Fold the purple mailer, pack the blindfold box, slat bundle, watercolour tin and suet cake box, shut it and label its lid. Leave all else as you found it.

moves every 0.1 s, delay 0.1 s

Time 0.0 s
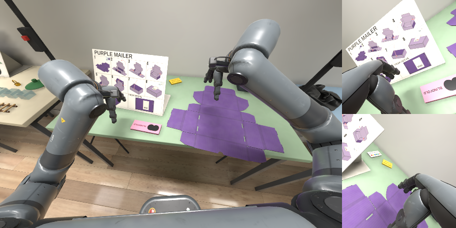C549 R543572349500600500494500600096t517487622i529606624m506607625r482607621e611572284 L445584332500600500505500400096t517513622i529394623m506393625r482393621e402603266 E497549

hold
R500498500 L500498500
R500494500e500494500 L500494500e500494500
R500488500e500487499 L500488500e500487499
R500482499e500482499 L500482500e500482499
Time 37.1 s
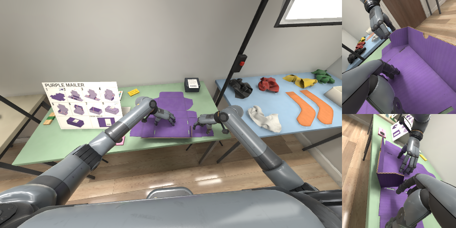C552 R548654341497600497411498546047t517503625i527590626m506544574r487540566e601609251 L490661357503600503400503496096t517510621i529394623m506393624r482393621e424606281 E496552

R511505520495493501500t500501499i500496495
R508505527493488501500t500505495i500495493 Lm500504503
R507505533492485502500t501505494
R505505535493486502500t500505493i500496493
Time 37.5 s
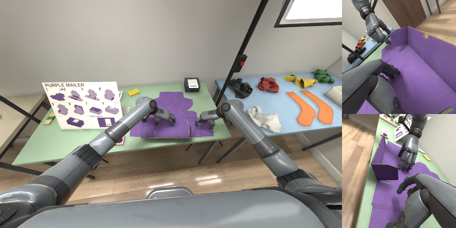C552 R553655351496599488405500532041t517506620i527584618m506544575r487540567e600605267 L490661357503600503400503496096t517510621i529394623m506392624r482393621e424605281 E496552

R500505533496492502500t500504493i500497495
R495505532499497502500t500504493i500496493
R492506535501499502500t500504493i500497495
R490507536502500502500t500505494i500496496 Lm500505504
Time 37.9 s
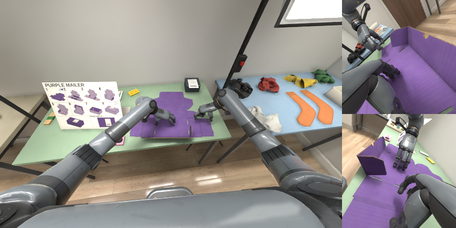C552 R551656364493599485403497524033t517512611i527579611m506544575r487540567e592602283 L490661357503600503400503496096t517510621i529394623m506392624r482393621e424605282 E496552

R490507534502500502500t500502499i500499500 Lt500498501
R491506530502500502500t500507500i499494498m500500499r500500499
R493507525502500501500t500503499i500497499m500500501r500500501
R495511519t500503498i500497499r500500501 Lm500504503
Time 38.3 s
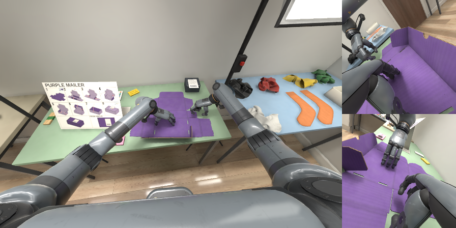C552 R547658376490599488403494524025t517518609i526574609m506544574r487540566e583598294 L490661357504600503400504496096t517510622i529394623m506393625r482393621e424606281 E496552

R497517512501501500500m500500501r500500501
R500518507t500502499i500498500
R501513504500500500500t500509498i499491497m500500497r500500497
Rt500501500i500500501m500500499r500500499
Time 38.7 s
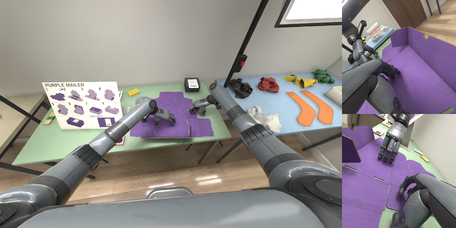C552 R546663378490599488403493524023t518519607i526573609m506544575r487540567e579597297 L490661357504600503400504496096t517510622i529394623m506393625r482393621e424606281 E496552

Ri500502501
Rt500496501m500500501r500500501
Rm500500501r500500501 Lm500503502
hold
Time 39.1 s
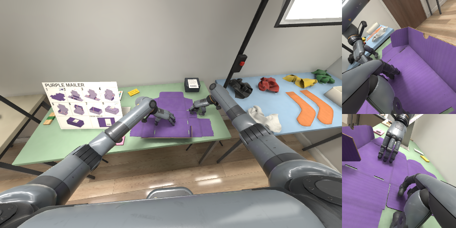C552 R546664379490599489403493524022t517520608i526573609m506544575r487540566e578596297 L490661357503600503400504496096t517510622i529394623m506393625r482393621e424606281 E496552

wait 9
R500504503
R499505503
R499507504
R499507504
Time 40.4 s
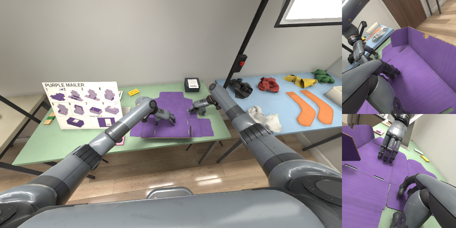C552 R545664379490599489403493524022t517519608i526573609m506544575r487540567e578596298 L490661357503600503400503496096t517510622i529394623m506393624r482393621e424606281 E496552

R499507503
R499507503
R500508504
R499507504500499500500 Lt501498500m500503503
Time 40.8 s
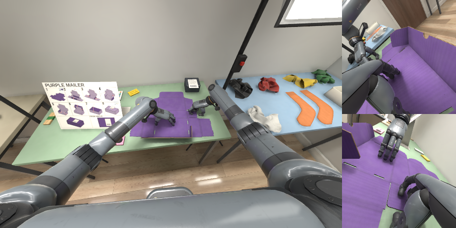C552 R545666379490599489403493524022t518519607i526573609m506544575r487540567e576596299 L490661357503600503400503496096t517510622i529394623m506393624r482393621e424606281 E496552

R501503502499500500500
hold
hold
hold
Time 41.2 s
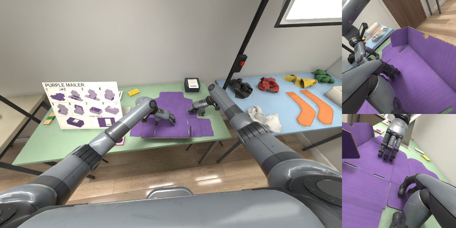C552 R545666379490599488403493524023t517519607i526573609m506544575r487540567e576596299 L490661357503600503400503496096t517510622i529394623m506392625r482393621e424606281 E496552

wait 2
Rt499499500
hold
R499504503
R497504503
R496504503
R496504503
R496504503
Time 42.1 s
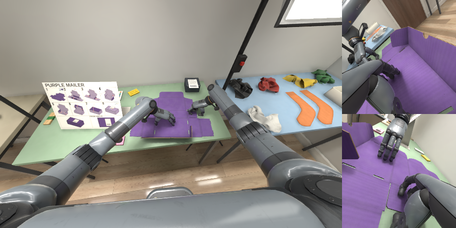C552 R543666379490599488403493524023t517518607i526573609m506544575r487540567e575596299 L490661357503600503400503496096t517510622i529394623m506392625r482393621e424606281 E496552

R496504503i500501500
R496504503t500501501
R496504503 Lm500504502
R497504502
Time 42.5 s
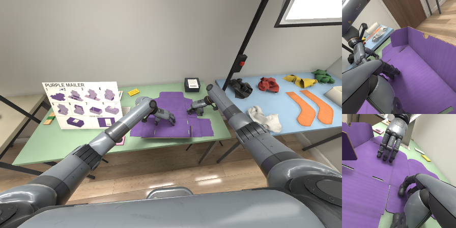C552 R542666379490599488403493524024t517518608i526574609m506544575r487540567e575596299 L490661357503600503400503496096t517510622i529394623m506393625r482393621e424606281 E496552

R497504502
R497505502t501501500
R496505503 Lm500504503
hold
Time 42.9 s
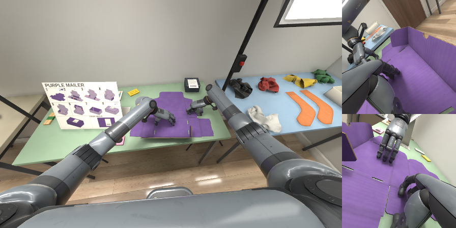C552 R541666379491599488403494524024t516518608i526574609m506544575r487540567e575596299 L490661358503600503400503496096t517510621i529394623m506393624r482393621e423606282 E496552

Rt502502500
R497505502500500501500t502503500
hold
R497505502t502504499
hold
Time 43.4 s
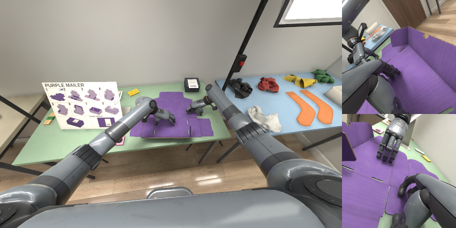C552 R541666379491599489403494524025t517517608i526574609m506544575r487540567e575596299 L490661357503600503400503496096t517510621i529394623m506393624r482393621e423606281 E496552

Rt502505499
Lm500504504
R497503502
R497502502t502506499 Lt500498501
R497500502 Lm500503503
R497498502
R496497502 Lt500498500
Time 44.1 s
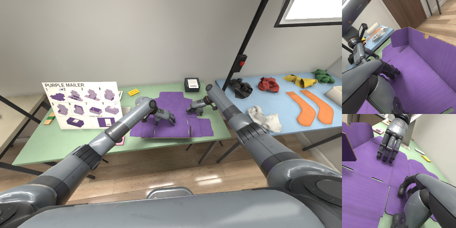C552 R541665379491599489403493524025t516517608i526574609m506544575r487540567e575597298 L490661357504600503400504496096t517510622i529394623m506394625r482393621e423606281 E496552

R496497502t503507498
R496496503 Lm500502502
R495495503
R494494502t503508498 Lm500502502
